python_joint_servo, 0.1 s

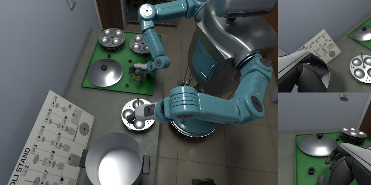R joints 100 15 -113 107 -132 101 0, 532 -96 57, 52 17 -83, 31 -95 0, 19, tips 17 23 106, 17 70 108, 6 44 74. L joints 120 37 -74 50 96 -93 -7, 603 301 368, -14 -3 -99, -88 45 11, 96, tips 15 12 123, 21 -106 124, 4 -106 125. Torso joints 282. Base. Camera 717 536 989, -17 -49 -86, -93 36 -2
right.servo_j([1.747, 0.260, -1.969, 1.872, -2.296, 1.755, 0.006])
right.gripper.move(0.019)
right.move_thumb(0.017, 0.023, 0.106)
right.move_index(0.017, 0.070, 0.108)
right.move_middle(0.006, 0.044, 0.074)
left.servo_j([2.091, 0.642, -1.294, 0.878, 1.669, -1.630, -0.127])
left.gripper.move(0.096)
left.move_thumb(0.015, 0.012, 0.123)
left.move_index(0.021, -0.106, 0.124)
left.move_middle(0.004, -0.106, 0.125)
torso.move(0.282)
base.move(0.000, 0.000, 0.000)

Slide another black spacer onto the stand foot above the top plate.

right.servo_j([1.740, 0.273, -2.000, 1.867, -2.287, 1.752, 0.039])
right.gripper.move(0.020)
right.move_index(0.017, 0.071, 0.108)
left.servo_j([2.091, 0.642, -1.294, 0.878, 1.669, -1.631, -0.127])
